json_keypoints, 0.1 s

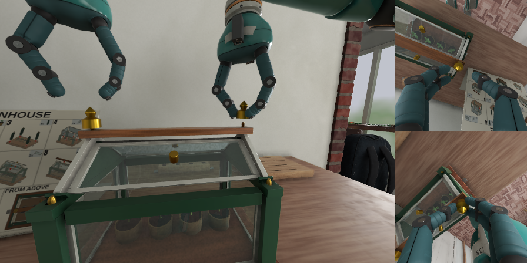R 325 -274 253, -3 -2 -100, -92 -39 4, 13, tips 0 -15 144, 12 15 146, -12 15 146. L 448 -47 285, 0 0 -100, 16 99 0, 40, tips 0 29 146, 12 -28 146, -12 -28 147. Base. Head -38 8. Camera 181 -58 247, 78 -61 -14, -61 -79 0
{"right": {"points": [329.5, -271.9, 372.9, 340.7, -267.8, 252.4, 310.2, -280.6, 253.6], "thumb": [0.0, -15.3, 144.5], "index": [11.5, 15.0, 146.4], "middle": [-11.5, 14.7, 145.9]}, "left": {"points": [448.6, -47.7, 405.3, 452.8, -17.9, 285.3, 443.5, -76.9, 285.2], "thumb": [0.0, 28.9, 145.7], "index": [11.5, -28.2, 146.5], "middle": [-11.5, -27.6, 146.9]}, "base": [0.0, 0.0, 0.000], "head": [-0.662, 0.140]}

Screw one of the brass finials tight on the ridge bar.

{"right": {"points": [329.3, -271.3, 373.5, 334.5, -269.7, 253.2, 316.0, -277.4, 253.9], "thumb": [0.0, 8.7, 131.5], "index": [11.5, -7.0, 136.4], "middle": [-11.5, -5.3, 136.9]}, "left": {"points": [449.5, -49.6, 402.8, 454.0, -20.4, 282.7, 445.5, -79.6, 282.9], "thumb": [0.0, 29.0, 145.7], "index": [11.5, -28.3, 146.4], "middle": [-11.5, -27.7, 146.8]}, "base": [0.0, 0.1, 0.000]}
